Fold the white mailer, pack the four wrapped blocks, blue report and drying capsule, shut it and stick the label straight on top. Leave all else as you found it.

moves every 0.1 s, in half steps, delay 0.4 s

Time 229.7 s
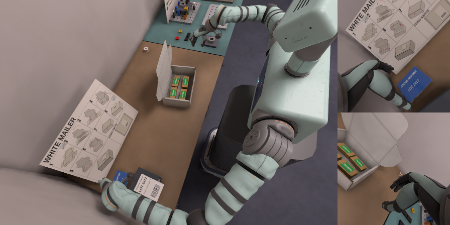C562 R521684447495600501402495521037t513514604i518564606m503564605e613663466 L416702266500600500593500464080t513510603i518411604m503410606e507656234

L495556511
L500546504
L502536501
L503526499
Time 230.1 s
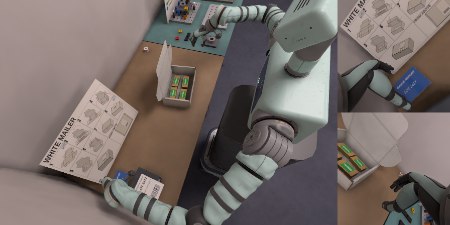C562 R521684447495600501402495521037t513514604i518564606m503564605e613663466 L415712270501600501595500468080t513510603i518411604m503410606e506662238

L503512499
hold
hold
hold
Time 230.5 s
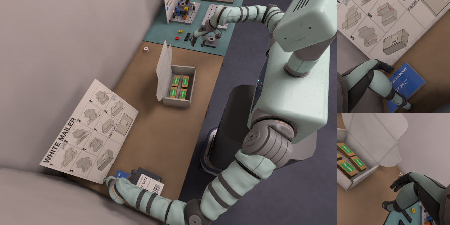C562 R521685447495600501402495521037t513514604i518564606m503564605e613663466 L414721270500600501595500469080t513510603i518411604m503410606e505666242

Lt500491501i500505501m500505500
hold
Lt500492501i500505501
Lt500494500i500505500m500505500
Lt500495500i500505500m500505500
